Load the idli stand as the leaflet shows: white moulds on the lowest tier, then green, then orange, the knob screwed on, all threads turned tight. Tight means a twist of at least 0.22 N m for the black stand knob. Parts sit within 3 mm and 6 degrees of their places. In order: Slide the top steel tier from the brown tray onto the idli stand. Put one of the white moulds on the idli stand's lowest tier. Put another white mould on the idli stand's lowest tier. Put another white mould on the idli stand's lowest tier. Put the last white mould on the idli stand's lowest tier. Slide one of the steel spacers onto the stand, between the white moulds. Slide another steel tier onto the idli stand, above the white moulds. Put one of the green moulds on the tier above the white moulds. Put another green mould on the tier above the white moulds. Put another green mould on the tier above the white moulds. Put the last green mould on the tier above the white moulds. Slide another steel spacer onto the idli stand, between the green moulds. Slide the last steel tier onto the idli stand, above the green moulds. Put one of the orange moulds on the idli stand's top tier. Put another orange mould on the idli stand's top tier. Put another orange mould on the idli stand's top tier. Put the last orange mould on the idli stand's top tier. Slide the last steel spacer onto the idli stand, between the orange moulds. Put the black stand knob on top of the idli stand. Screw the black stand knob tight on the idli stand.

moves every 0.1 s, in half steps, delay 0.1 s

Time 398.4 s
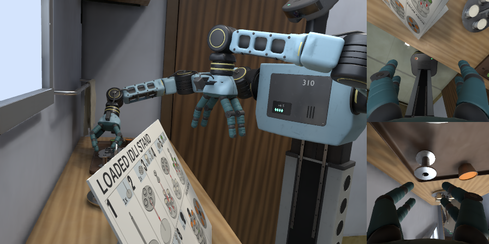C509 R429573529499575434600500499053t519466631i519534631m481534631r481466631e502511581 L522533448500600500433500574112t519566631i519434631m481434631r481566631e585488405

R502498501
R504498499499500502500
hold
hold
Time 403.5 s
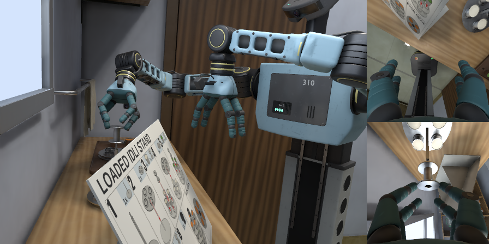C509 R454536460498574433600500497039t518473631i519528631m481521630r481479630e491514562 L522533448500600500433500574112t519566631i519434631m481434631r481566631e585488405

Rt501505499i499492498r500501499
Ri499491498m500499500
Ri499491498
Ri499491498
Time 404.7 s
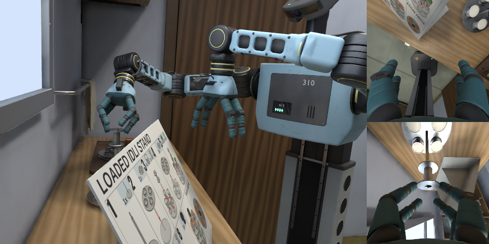C509 R454539460499576435600499497039t519473631i519528631m481519630r481480629e491515561 L522533448500600500433500574112t519566631i519434631m481434631r481566631e585488405

R502554501
R503572499
R502586501
R504596501
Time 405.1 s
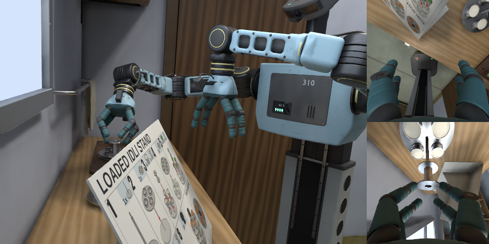C509 R454548460499576435600499497039t519473631i519528631m481519630r481480629e492517562 L522533448500600500433500574112t519566631i519434631m481434631r481566631e585488405

R504598501500502500500
R504596501
R504588501
R504568501
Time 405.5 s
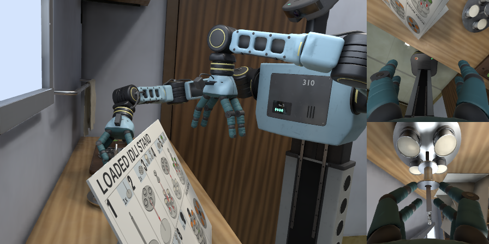C509 R454566460499576435600498496039t519473631i519528631m481519630r481480629e493522562 L522533448500600500433500574112t519566631i519434631m481434631r481566631e585488405

R502544501
R502520501
hold
hold
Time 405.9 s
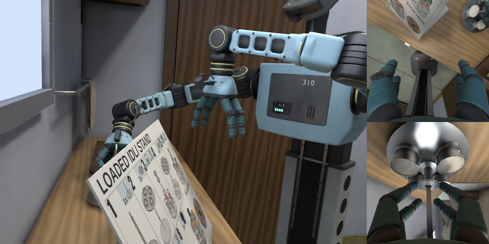C509 R453576460499576435600498496039t519473631i519528631m481519630r481480629e494525562 L522533448500600500433500574112t519566631i519434631m481434631r481566631e585488405

hold
R504500499t500503500i500496499
Rt501500500i500501500
Rt500498500i500502500m500502500r500498500
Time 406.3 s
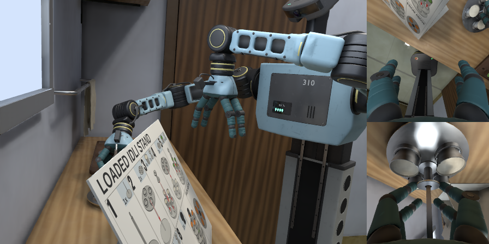C509 R454576460499576435600499496039t519473631i519529631m481519630r481480629e494525562 L522533448500600500433500574112t519566631i519434631m481434631r481566631e585488405

R502498501t500496500i500504500m500505500r500495500
Rt499492500i500508500m500513501r500489501
Rt499494500i500506500m500512501r500489501
Ri500502500m500510501r500491501
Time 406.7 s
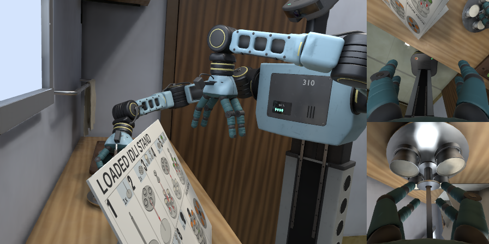C509 R453576460499576435600498496053t519466631i519535631m481529630r481472630e494525562 L522533448500600500433500574112t519566631i519434631m481434631r481566631e585488405

Rr500494501
hold
hold
R503482522502496501500
R502468547506492500500t500505500i500495500m500495500r500505500
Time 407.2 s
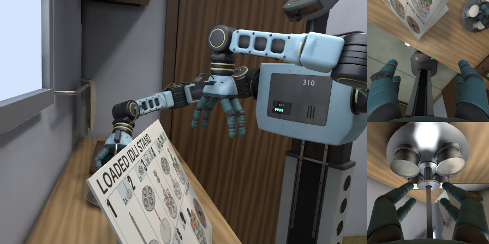C509 R453576460499576435600498496054t518465631i519535631m481534631r481467631e494525562 L522533448500600500433500574112t519566631i519434631m481434631r481566631e585488405

R494462583513482500500
R485468609521472501500t500505500i500495500m500495500
R474482627525466502500t500504500i500495500m500496500r500504500
R468492631525464502500t500503499i500495499m500495499r500505499
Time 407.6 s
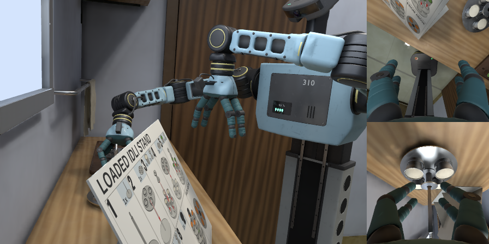C509 R452571473504580440600499505045t518470631i519531631m481530631r481470631e495520568 L522533448500600500433500574112t519566631i519434631m481434631r481566631e585488405

R464502632524464504500t500502500i500497500m500498500r500502500
R461506633523466506500t500503499i500496499m500495499r500504499
R460508632523466506500t500500501i500500501m500501501r500499501
R460508632525466509500
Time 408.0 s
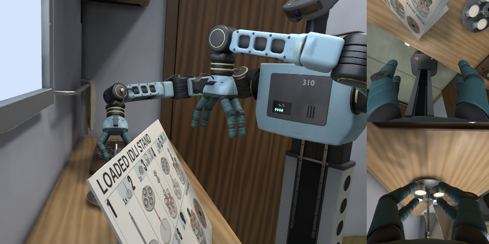C509 R446571496513588454597500526037t518473631i519526630m481526631r481474630e497516572 L522533448500600500433500574112t519566631i519434631m481434631r481566631e585488405

R461508633524466511500
R461508633524468511500m500501500
R463508633523468512500
R465506634523468512500
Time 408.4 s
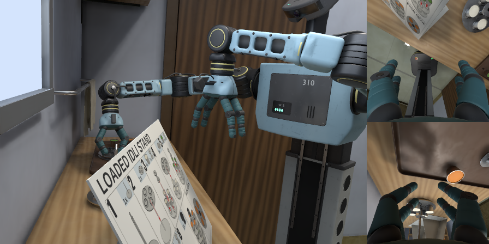C509 R438573522516594470589500547038t518473632i519527631m481527631r481473631e497514574 L522533448500600500433500574112t519566631i519434631m481434631r481566631e585488405

R465506634522468514500
R466504637520468516500
R467506635520466516500
R469506635519466517500
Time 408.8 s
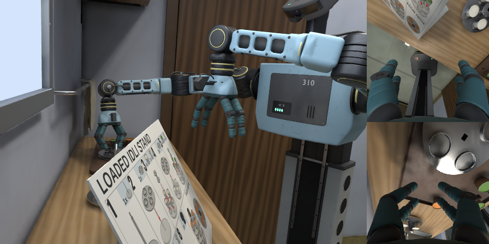C509 R431575546512598484578500563038t518473632i519527631m481527631r481473631e498513576 L522533448500600500433500574112t519566631i519434631m481434631r481566631e585488405

R472506632519468517500
R475508625517470519500
R482510600516476516500
R488510570512482513500
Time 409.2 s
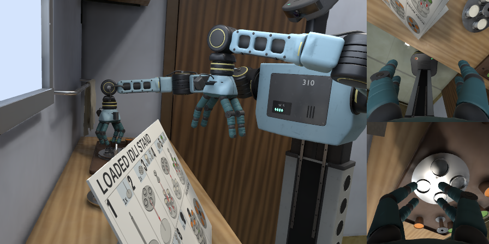C509 R426576568504600496564501577038t518473632i519527631m481527631r481473631e500512578 L522533448500600500433500574112t519566631i519434631m481434631r481566631e585488405

R495506538
R498502516503494503500
hold
hold
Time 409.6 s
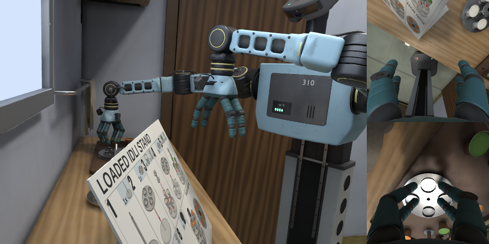C509 R424578575501600500559500580038t518473632i519527631m481527631r481473631e500512578 L522533448500600500433500574112t519566631i519434631m481434631r481566631e585488405

R504498499
hold
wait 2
R504514499
R507530498
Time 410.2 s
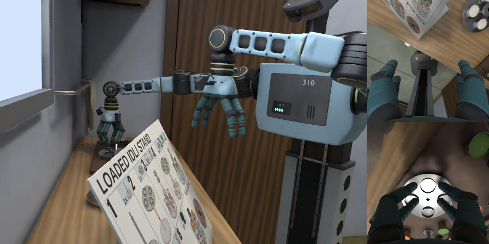C509 R424578575500600500559500581038t518473632i519527631m481527631r481473631e500512578 L522533448500600500433500574112t519566631i519434631m481434631r481566631e585488405

R507540498
R507536498
R504522499
hold
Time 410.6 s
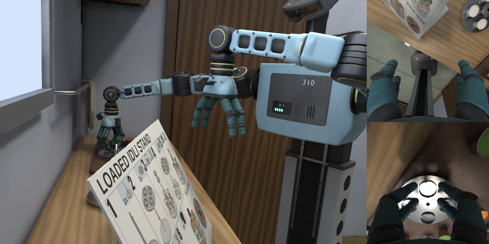C509 R425584575501600500559500581038t518473632i519527631m481527631r481473631e500514577 L522533448500600500433500574112t519566631i519434631m481434631r481566631e585488405

hold
Rt500507500i500493500m500494500r500507500
Rt500513500i500487500m500488500r500513500
Rm500488500
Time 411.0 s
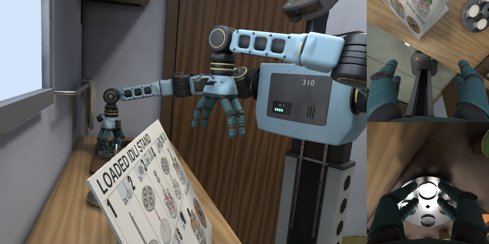C509 R425585575501600500559500581036t518474632i519526631m481526631r481474631e500514577 L522533448500600500433500574112t519566631i519434631m481434631r481566631e585488405

Rt500506497i500491497m500492497r500508497
Rt500512494i500479491m500485493r500515493
Rt500515492i500475488m500482491r500518491
R503502499t500508497i500485494m500491496r500509496
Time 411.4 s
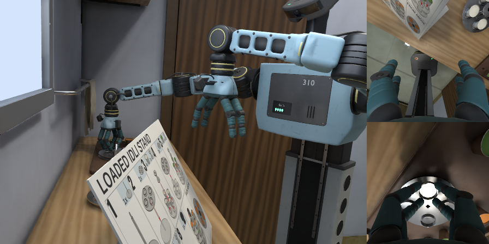C509 R425585575500600500559500581021t519482630i519519631m481514629r481486629e500514577 L522533448500600500433500574112t519566631i519434631m481434631r481566631e585488405

hold
Rt500507497i500487494m500491496r500510495
Rt500508497i500485494m500489495r500511495
Rt500509497i500484493m500488495r500512494
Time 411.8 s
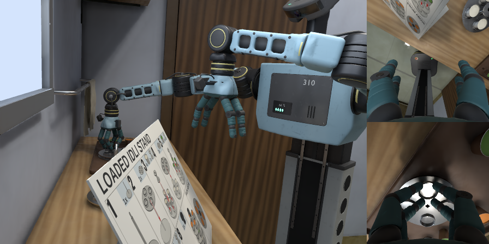C509 R425585575500600500559500581016t519484629i519516630m481513629r481487629e500514577 L522533448500600500433500574112t519566631i519434631m481434631r481566631e585488405

Rt499510496i500483492m500487494r500513493
R503500499500502500500i500482492m500486494r500514493
R503486499t499511496i500480492m500485493r500515493
R503468492t499512495i500479490m500484492r500517492
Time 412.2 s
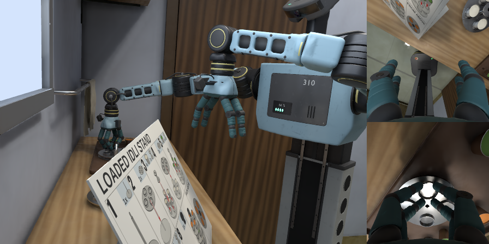C509 R425585575500600500559500580016t519484629i519516630m481513629r481487629e500514577 L522533448500600500433500574112t519566631i519434631m481434631r481566631e585488405

R506450466500502500500t499513495i500478490m500483491r500518491
R508442435500504500500t499511496i500481491m500486493r500515493
R511440404499508502500t499512495i500479490m500484492r500516492
R514442390500508500500t499514494i500476488m500481490r500519490
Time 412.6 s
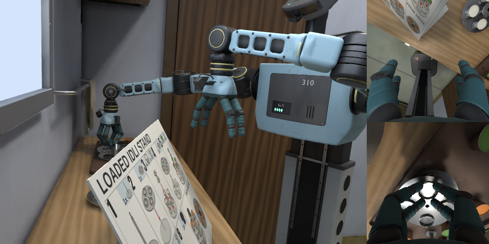C509 R425578570500600500560500580016t519484629i519516630m481513628r481487629e500511579 L522533448500600500433500574112t519566631i519434631m481434631r481566631e585488405

R516444385498508499500t499516493i500474486m500479488r500522488
R520444384498508499500t499517492i500473485m500478487r500523487
R524440385498508499500i500472485m500477487
R527438387498508499500r500524487e477500469
